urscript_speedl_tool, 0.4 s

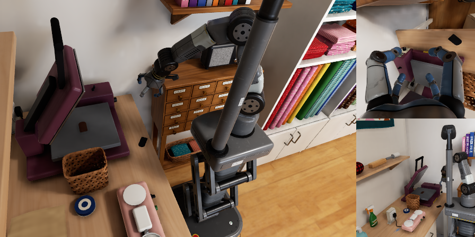R -55 665 816, -32 88 35, -48 17 -86, 74, tips 0 -45 123, 43 0 123, 0 43 123, -43 0 123. Camera 925, 8 71 70, 99 -12 0

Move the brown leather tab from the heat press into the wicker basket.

speedl(in_tool([-0.093, 0.223, 0.090, 0.09, -0.46, -0.58]), a=5)
rq_move(103)
set_thumb([0.000, 0.000, 0.000])
set_index([0.000, 0.000, 0.000])
set_middle([0.000, 0.000, 0.000])
set_ring([0.000, 0.000, 0.000])
